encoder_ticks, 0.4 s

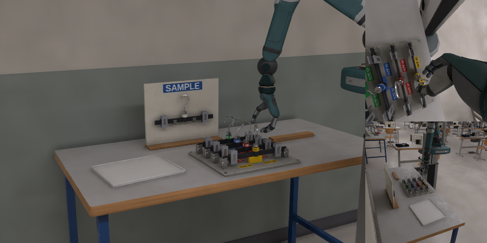R joints 45 42 123 15 -169, 340 -305 170, 34 -49 -80, -46 66 -60, 36, tips 15 21 124, 21 72 125, 4 72 126. Torso joints 817. Base. Camera 1334 1128 593, -41 -88 -23, -91 42 -1
2554,2527,3445,2223,120,36,15,21,124,21,72,125,4,72,126,817,0,0,2048

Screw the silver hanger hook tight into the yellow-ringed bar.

2557,2535,3439,2220,103,33,15,24,124,21,69,125,4,70,125,817,0,0,2048
